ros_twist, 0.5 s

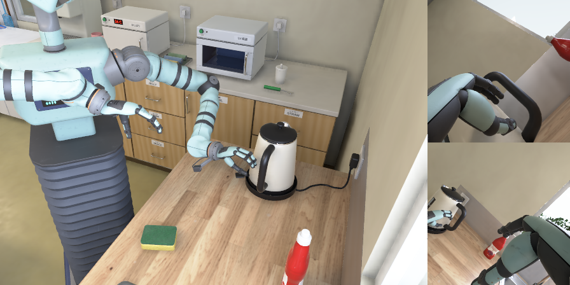R 430 183 317, 16 40 -90, 55 73 42, 81, tips 13 -10 103, 18 85 105, 3 89 105. L 445 498 113, 70 53 -48, -40 -27 -88, 37, tips 13 -14 104, 18 -64 105, 4 -64 105. Camera 1164 61 796, -75 33 -57, 38 92 3

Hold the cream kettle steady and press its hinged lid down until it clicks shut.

right_twist: {linear: {x: -0.001, y: 0.000, z: 0.000}, angular: {x: 0.00, y: 0.00, z: 0.00}}
right_gripper: {position: 0.081}
right_thumb: {thumb_x: 0.000, thumb_y: 0.000, thumb_z: 0.000}
right_index: {index_x: 0.000, index_y: 0.000, index_z: 0.000}
right_middle: {middle_x: 0.000, middle_y: 0.000, middle_z: 0.000}
left_twist: {linear: {x: -0.067, y: -0.090, z: 0.061}, angular: {x: -0.01, y: 0.01, z: -0.11}}
left_gripper: {position: 0.077}
left_thumb: {thumb_x: 0.000, thumb_y: 0.043, thumb_z: 0.000}
left_index: {index_x: 0.000, index_y: -0.042, index_z: 0.000}
left_middle: {middle_x: 0.000, middle_y: -0.046, middle_z: 0.001}
